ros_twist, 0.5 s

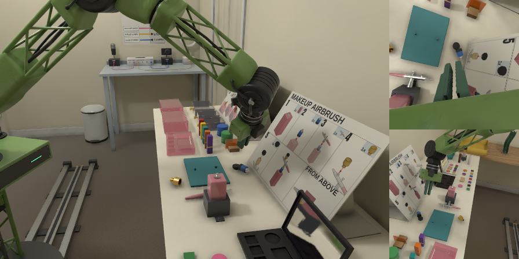R 949 185 124, -17 45 -88, 60 75 27, 9. Base. Camera 1017 -664 515, -24 90 -37, 97 25 0

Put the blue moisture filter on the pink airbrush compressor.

twist: {linear: {x: 0.002, y: 0.026, z: -0.039}, angular: {x: 0.02, y: -0.69, z: 1.39}}
gripper: {position: 0.015}
cmd_vel: {linear: {x: 0.000, y: 0.000}, angular: {z: 0.000}}
